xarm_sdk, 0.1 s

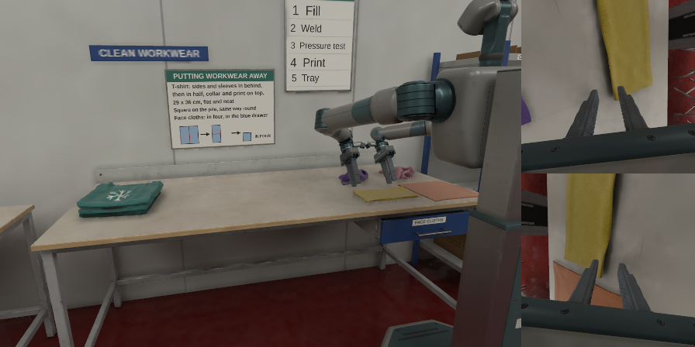R 588 -57 845, -56 -1 -83, 83 0 -56, 36. L 586 141 846, -56 -1 -83, -83 0 56, 36. Base. Camera -812 908 1285, 95 -19 -24, -20 -98 -2
right.set_servo_cartesian([587.8, -56.9, 845.2, -145.8, 0.4, 90.2])
right.set_gripper_position(240)
left.set_servo_cartesian([585.9, 141.3, 845.6, 146.0, -0.2, -89.6])
left.set_gripper_position(238)
base.move(0.0, 0.0, 0.0)

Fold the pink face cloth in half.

right.set_servo_cartesian([594.5, -56.4, 869.4, -154.2, -0.1, 90.2])
left.set_servo_cartesian([593.4, 141.3, 869.3, 154.5, -0.3, -89.7])
left.set_gripper_position(258)
base.move(-0.1, -0.2, 0.0)
